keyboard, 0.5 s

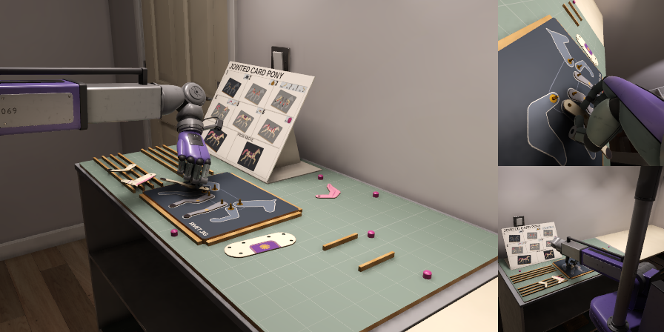R -133 419 1043, -20 97 -12, 40 -4 -92, 0, tips 18 32 105, 18 61 105, 7 33 73, -8 29 66, -17 31 59. Base. Camera 452, 0 33 94, 100 0 0

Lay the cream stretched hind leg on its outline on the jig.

> a1 f7 s1 i3 l8
